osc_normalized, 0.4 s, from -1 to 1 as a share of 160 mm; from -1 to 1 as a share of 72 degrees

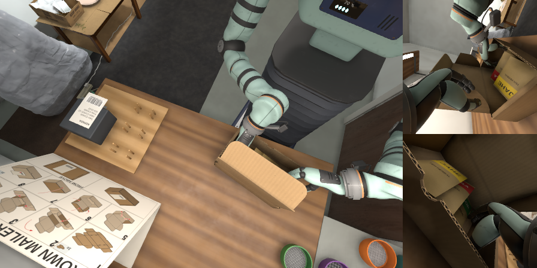R 431 -86 15, 2 -20 -98, 100 3 1, 55, tips 13 6 104, 18 73 105, 3 73 106. L 476 86 132, 51 -22 -83, -12 94 -32, 23, tips 13 -22 105, 18 -57 105, 4 -59 106. Base. Camera 633 -72 662, -27 -20 -94, -56 83 -2

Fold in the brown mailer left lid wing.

[0.001, 0.003, 0.000, 0.000, 0.000, 0.000, -0.58, 0.000, 0.000, 0.000, 0.000, 0.000, 0.000, 0.000, 0.000, 0.000, -0.054, 0.246, -0.005, -0.203, 0.368, 0.208, 0.45, 0.000, 0.000, 0.000, 0.000, 0.000, 0.000, 0.000, 0.011, 0.000, 0.000, 0.000, 0.000]
